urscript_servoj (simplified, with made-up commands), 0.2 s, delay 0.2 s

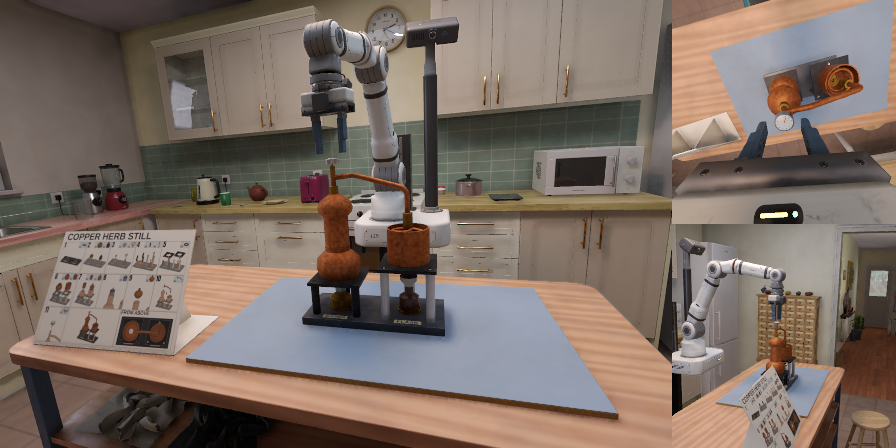R joints 5 21 78 0 80 4, 610 -46 414, 0 0 -100, 16 99 0, 48. Torso joints 583. Base. Camera 1360 196 402, -93 -30 -20, -29 95 -7
servoj([0.0836, 0.3740, 1.3643, 0.0019, 1.4047, 0.0722])
rq_move(145)
set_torso([0.583])
set_base([0.000, 0.000, 0.0000])

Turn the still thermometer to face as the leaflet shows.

servoj([0.0824, 0.3790, 1.4132, 0.0018, 1.3514, 0.0737])
